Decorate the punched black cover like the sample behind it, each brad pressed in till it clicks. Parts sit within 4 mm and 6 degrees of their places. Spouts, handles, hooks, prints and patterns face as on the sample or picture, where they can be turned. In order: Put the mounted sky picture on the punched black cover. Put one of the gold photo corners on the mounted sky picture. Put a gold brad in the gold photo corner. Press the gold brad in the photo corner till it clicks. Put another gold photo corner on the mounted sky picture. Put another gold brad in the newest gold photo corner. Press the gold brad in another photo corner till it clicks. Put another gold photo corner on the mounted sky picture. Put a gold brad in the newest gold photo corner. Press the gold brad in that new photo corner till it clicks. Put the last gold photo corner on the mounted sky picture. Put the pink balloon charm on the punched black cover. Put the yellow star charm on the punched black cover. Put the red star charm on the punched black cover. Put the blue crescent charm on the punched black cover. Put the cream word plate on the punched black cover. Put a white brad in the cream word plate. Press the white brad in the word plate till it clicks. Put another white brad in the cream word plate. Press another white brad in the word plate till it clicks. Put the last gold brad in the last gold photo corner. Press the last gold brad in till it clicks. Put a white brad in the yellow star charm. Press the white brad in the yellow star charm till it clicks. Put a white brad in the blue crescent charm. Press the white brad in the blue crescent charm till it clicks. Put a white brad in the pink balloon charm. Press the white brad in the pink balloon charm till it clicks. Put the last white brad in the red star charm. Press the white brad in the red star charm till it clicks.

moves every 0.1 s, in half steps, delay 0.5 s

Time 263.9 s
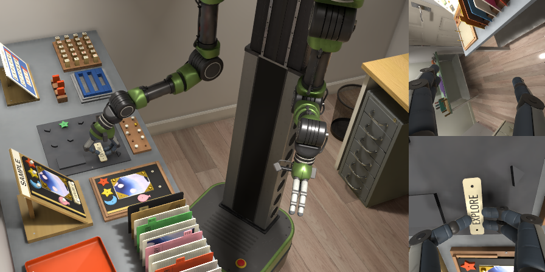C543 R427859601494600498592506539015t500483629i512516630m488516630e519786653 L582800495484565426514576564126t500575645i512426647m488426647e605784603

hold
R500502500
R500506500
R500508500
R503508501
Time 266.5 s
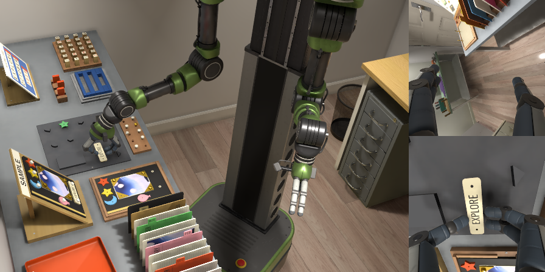C543 R427859602494600498592507539024t500479630i512521631m488520630e519786653 L582800495484565426514576564126t500575645i512426647m488426647e605784603

hold
Rt500499500
hold
hold
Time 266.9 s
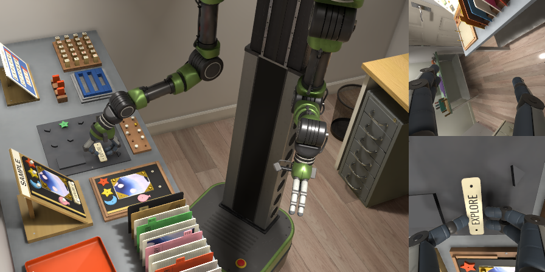C543 R427859602494600498592507539024t500479630i512521631m488520630e519786653 L582800495484565426514576564126t500575645i512426647m488426647e605784603

Rt500505500i500495500m500495500
hold
Rt500505500i500495500
Rt500501499i500500499m500500499
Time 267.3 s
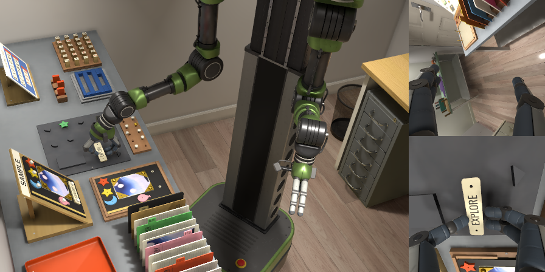C543 R427859602494600498592507539024t500479630i512521631m488520630e519786653 L582800495484565426514576564126t500575645i512426647m488426647e605784603

Rt500502498i500499499m500499499
Ri500500499
Rt500503499i500497500m500497500
hold
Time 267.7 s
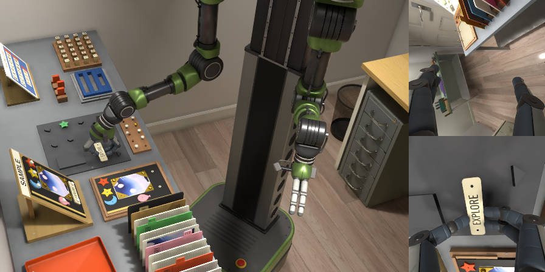C543 R427859602494600498592506539019t500481630i512518631m488518631e519786653 L582800495484565426514576564126t500575645i512426647m488426647e605784603

hold
Rt500503499i500498499m500498499
hold
hold
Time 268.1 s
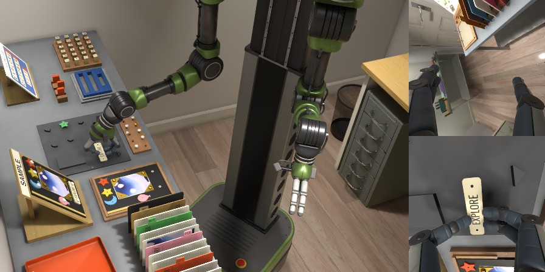C543 R427859602494600498592507539016t500483628i512517630m488517630e519786653 L582800495484565426514576564126t500575645i512426647m488426647e605784603

R501496502
R501492502
R501490502
R501488502
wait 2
R502496499
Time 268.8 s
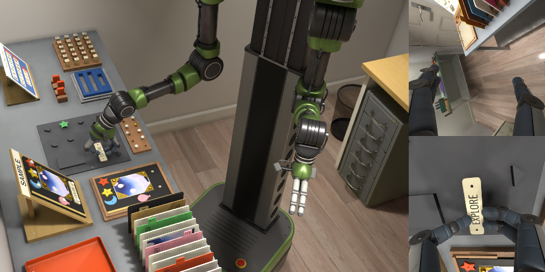C543 R427859602494600498592506539015t500483629i512516630m488516630e519786653 L582800495484565426514576564126t500575645i512426647m488426647e605784603

hold
hold
R501498502
hold
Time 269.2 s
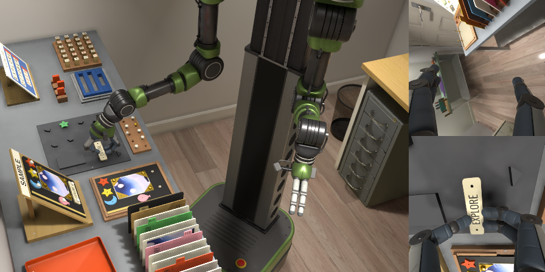C543 R427858602494600498592506539015t500483629i512516630m488516630e519786653 L582800495484565426514576564126t500575645i512426647m488426647e605784603

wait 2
R501488502
R504476500
R514464493
R533462482
R561470466
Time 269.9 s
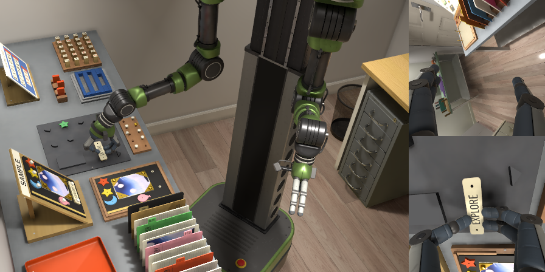C543 R427857602494600498592506539015t500483629i512516630m488516630e519786653 L582800495484565426514576564126t500575645i512426647m488426647e605784603

R590482451
R610492439
R622498431
R626498429
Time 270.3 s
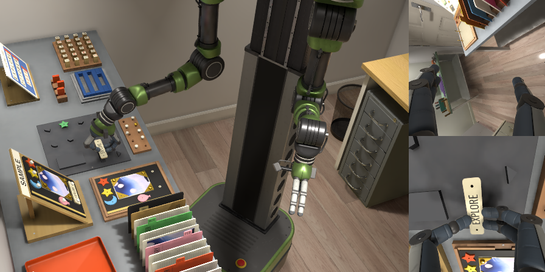C543 R428854601494600498592507539015t500483629i512516630m488516630e520786654 L582800495484565426514576564126t500575645i512426647m488426647e605784603

R628500428498500501500
R628500428
R626502429
R615506434500500500500
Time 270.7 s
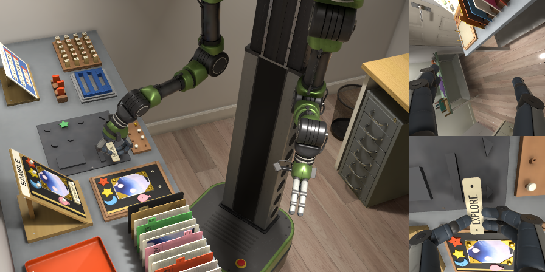C543 R442851593494600498592507539015t500483629i512516630m488516630e524786659 L582800495484565426514576564126t500575645i512426647m488426647e605784603

R600514444
R575520458
R553524472
R530516484
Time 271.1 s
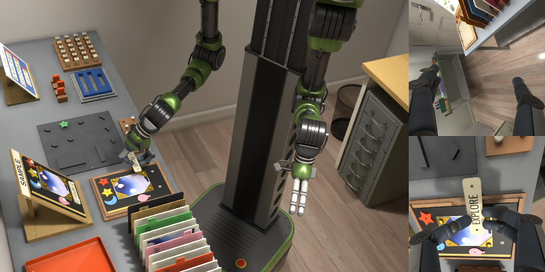C543 R462851581493600498592508539015t500483629i512516630m488516630e522785665 L582800495484565426514576564126t500575645i512426647m488426647e605784603

hold
hold
R501500502
hold
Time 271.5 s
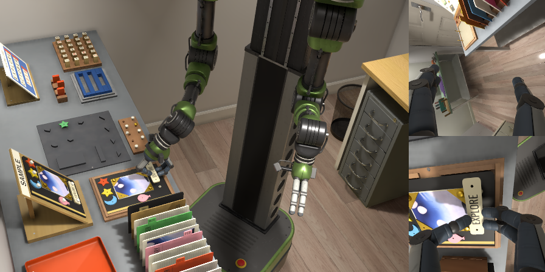C543 R478853572492600498592508539015t500483629i512516630m488516630e516785664 L582800495484565426514576564126t500575645i512426647m488426647e605784603

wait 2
R501508502
R501514502
R501518502
R501516502
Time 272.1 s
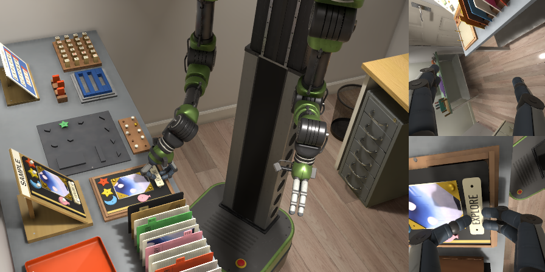C543 R480855571493600498592507539015t500483629i512516630m488516630e515786662 L582800495484565426514576564126t500575645i512426647m488426647e605784603

hold
R501506502
hold
hold
hold
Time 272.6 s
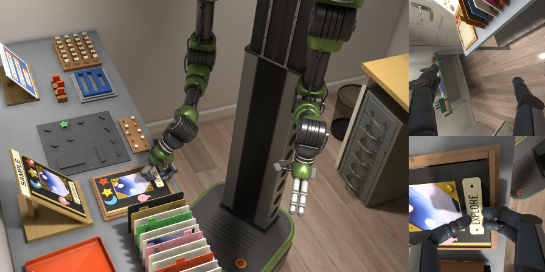C543 R480857571493600498592507539015t500483629i512516630m488516630e515786662 L582800495484565426514576564126t500575645i512426647m488426647e605784603

hold
hold
Rt500502499i500499500m500499500
Rt500499500i500499500m500499500
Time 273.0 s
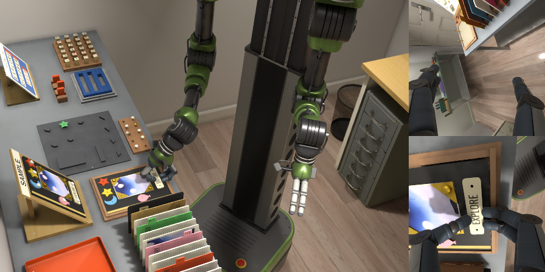C543 R480858571493600498592507539015t500483629i512516630m488516630e515786662 L582800495484565426514576564126t500575645i512426647m488426647e605784603

Rt500498500i500502500m500502500
Rt500497500i500503500m500503500
Rt500496500i500504500m500504500
Ri500503500
Rm500503500
Ri500502500
hold
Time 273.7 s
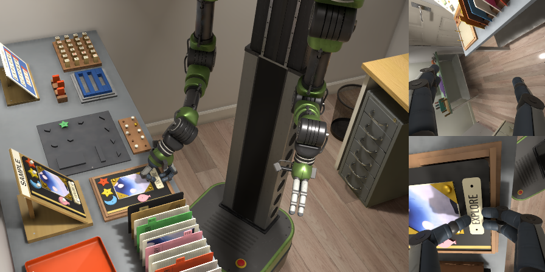C543 R480858571493600498592507539017t500482629i512516630m488516630e515786662 L582800495484565426514576564126t500575645i512426647m488426647e605784603

Rm500502501
R501498502
R501496502i500501501
R501494502
R501490502
R501488502m500499500
R501492502502500499500m500499500
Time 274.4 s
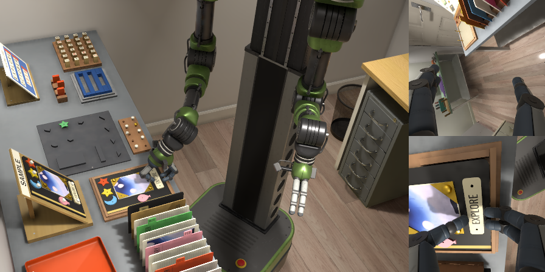C543 R480858571493600498592507539024t500479629i512520630m488520630e515786662 L582800495484565426514576564126t500575645i512426647m488426647e605784603

hold
hold
hold
hold
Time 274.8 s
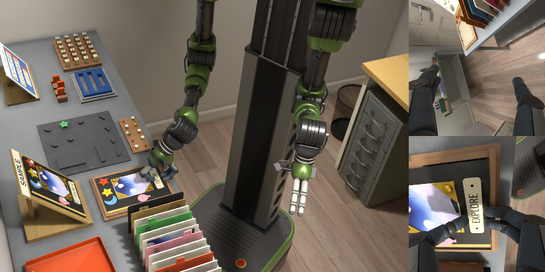C543 R480857571493600498592507539025t500479629i512521631m488521631e515786662 L582800495484565426514576564126t500575645i512426647m488426647e605784603

R499486503t500504500i500495500m500495500
R498474505497502499500
R488468521495514498500t500504500i500495500m500495500
R478470542492528497500t500502499i500498499m500498499
R464478568488550494500t500509496i500493497m500494497
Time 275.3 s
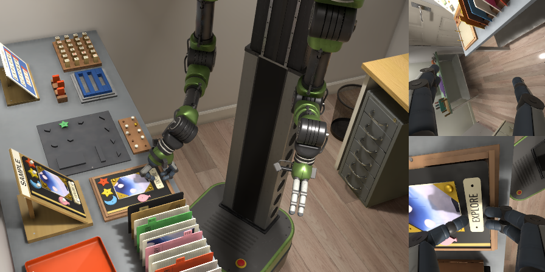C543 R480857571493600499592507539025t500479629i512521631m488520630e515786662 L582800495484565426514576564126t500575645i512426647m488426647e605784603

R452488585484568494500t500502499i500498499m500498499
R448494596480580496500t500507497i500494498m500495498
R446498596479588497500t500498503i500501502m500502502
R448500596479590501500m500502502
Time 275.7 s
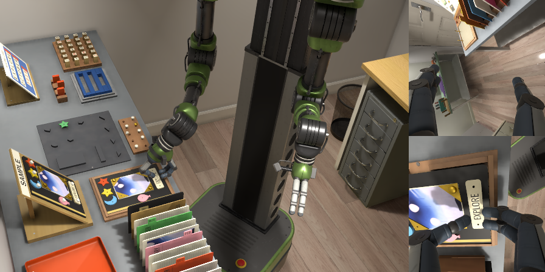C543 R479853572494600497593507536016t500483629i512516631m488515630e516786663 L582800495484565426514576564126t500575645i512426647m488426647e605784603

R448500596478592504500
R448500596478590506500t500498501
R448502596482586509500i500501500
R454512586485574510500
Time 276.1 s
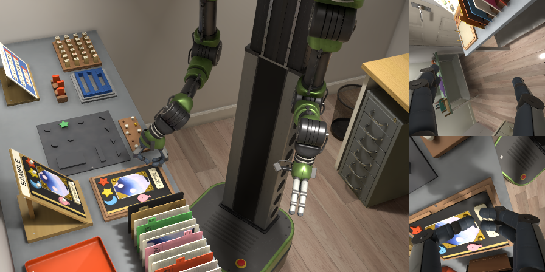C543 R472851585495599490600505499006t500488626i512511629m488511628e520784670 L582800495483565426514576564126t500575645i512426647m488426647e605784603

R464524568488558508500
R477534544494536505500
R488534521497520504500
R495524509
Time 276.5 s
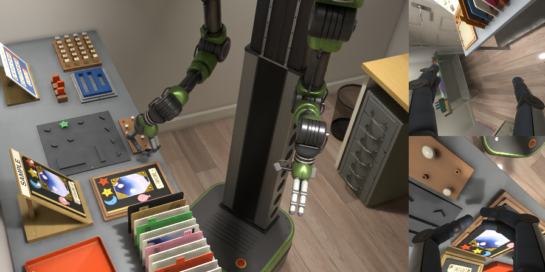C543 R463851600487597482586502450011t500485630i512513631m488514630e527782675 L582800495483565426514576564126t500575645i512426647m488426647e605784603

hold
hold
hold
hold
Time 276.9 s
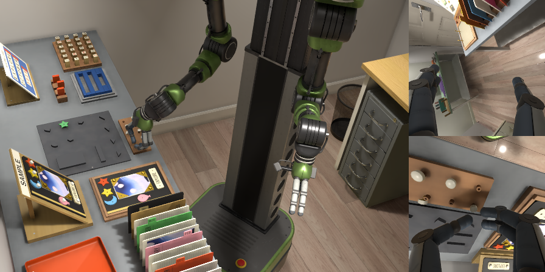C543 R457855611477596481567501426012t500485630i512514631m488514631e532781675 L582800495483565426514576564126t500575645i512426647m488426647e605784603

hold
hold
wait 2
R502500499t500505500i500495500m500495500
hold
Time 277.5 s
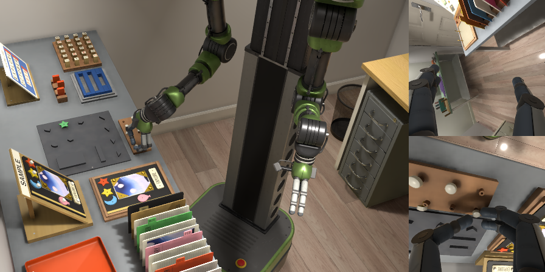C543 R457857611476595482565502424012t500485630i512514631m488514631e532781674 L582800495484565426514576564126t500575645i512426647m488426647e605784603

Rt500505500i500495500m500495500
Rt500500499m500495500
Ri500500499m500495500
Rt500502499i500498499m500500499
Rt500505498i500497498m500500498
hold
R501498502i500496498
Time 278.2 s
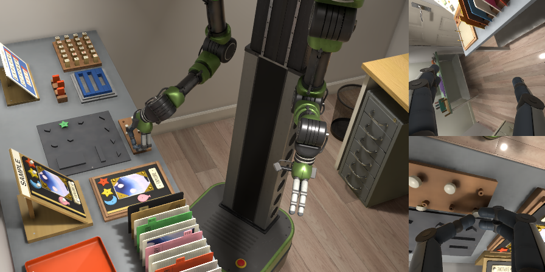C543 R457857611476595482565502424004t500489630i512511631m488509631e532781674 L582800495484565426514576564126t500575645i512426647m488426647e605784603

R503496501
R503494501
R502494499i500497498m500500501
R500494500t500502500i500497499m500501501
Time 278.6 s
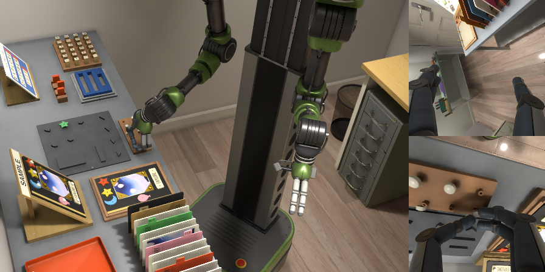C543 R457857611476595482565502424001t500490629i512510631m488507629e532781674 L582800495484565426514576564126t500575645i512426647m488426647e605784603

hold
Rt500502499
hold
hold
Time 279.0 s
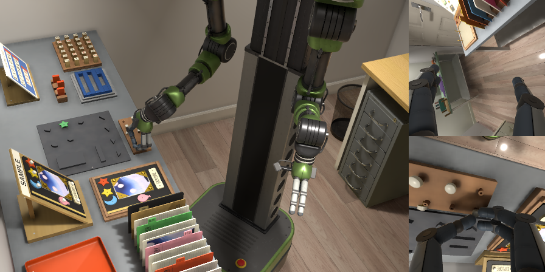C543 R457857611476595482565502424001t500490629i512510631m488507629e532781674 L582800495484565426514576564126t500575645i512426647m488426647e605784603

R500496500
R500490500
R500484500
R502478499
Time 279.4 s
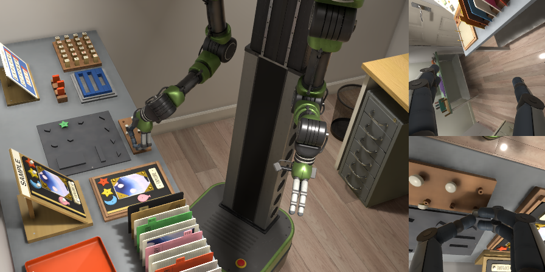C543 R457856611476595482565502424001t500490630i512510631m488507630e532781674 L582800495484565426514576564126t500575645i512426647m488426647e605784603

R506470493500498500500
R513466481500496500500
R529474453500494500500
R544482424500490500500
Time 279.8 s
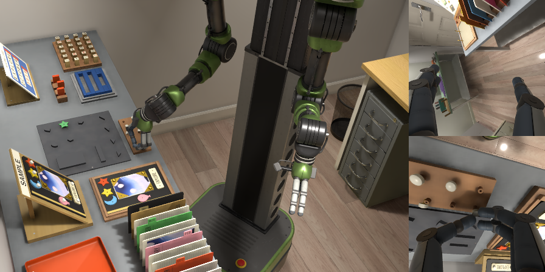C543 R457855611476595482565502424001t500490629i512510631m488507630e532781675 L582800495484565426514576564126t500575645i512426647m488426647e605784603

R559492396500486500500
R568498383500484500500
R567502384500486500500
R560506398499488498500
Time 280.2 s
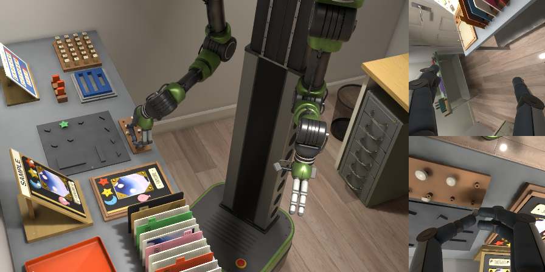C543 R458851609476595481566502425001t500490629i512510631m488507630e532781675 L582800495484565426514576564126t500575645i512426647m488426647e605784603

R543516428499492498500i500497498m500499500
R527524458499494498500t500503498
R514520482t500502499
R505512496
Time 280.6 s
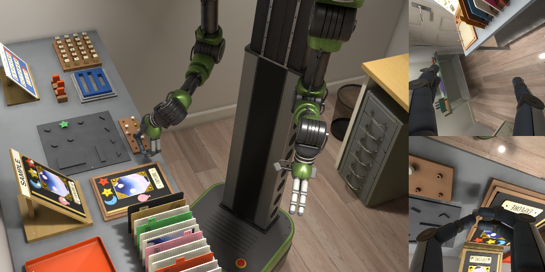C543 R467849593477595480571502430002t500490629i512510631m488507630e522783673 L582800495484565426514576564126t500575645i512426647m488426647e605784603

hold
hold
hold
hold
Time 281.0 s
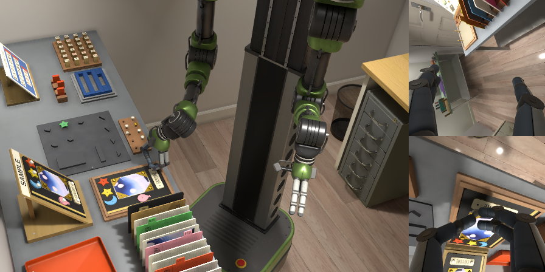C543 R474852581478595479574502433001t500490629i512511631m488507630e516785665 L582800495484565426514576564126t500575645i512426647m488426647e605784603

hold
hold
hold
R503500501
R504502503
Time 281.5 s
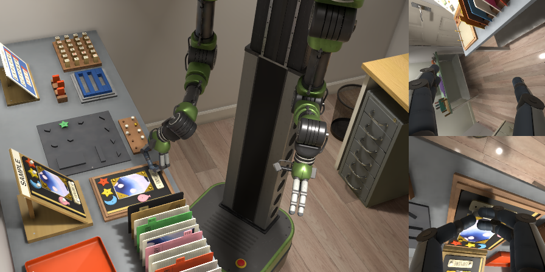C543 R474853581479595479575502434001t500490629i512510631m488507630e516785664 L582800495484565426514576564126t500575645i512426647m488426647e605784603

hold
R504502503
R500504500
R500506500
R499508498
R500508500
R500508500
R501508502
